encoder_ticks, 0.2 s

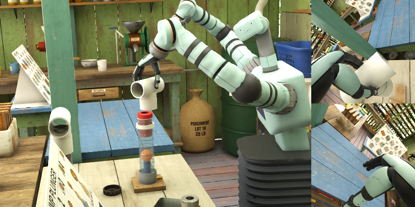R joints 145 88 -89 99 -113 108 -172, 493 -277 362, 0 0 -100, 100 0 0, 81, tips 13 -10 103, 18 89 104, 3 90 105. L joints 100 85 -44 77 140 -110 28, 554 365 314, 0 -1 -100, -86 51 0, 48, tips 13 -11 105, 18 -71 105, 4 -72 105. Torso joints 165. Base. Camera 481 1836 601, 3 -97 -23, -100 -3 -4
3695,3050,1040,3179,760,3278,88,81,13,-10,103,18,89,104,3,90,105,3183,3015,1543,2923,3637,795,2365,48,13,-11,105,18,-71,105,4,-72,105,165,0,0,2048

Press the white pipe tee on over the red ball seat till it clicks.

3695,3050,1040,3179,760,3278,87,81,13,-10,103,18,89,104,3,90,105,3244,3010,1524,2829,3606,733,2404,34,17,-51,91,17,-43,100,4,-57,101,165,0,0,2048
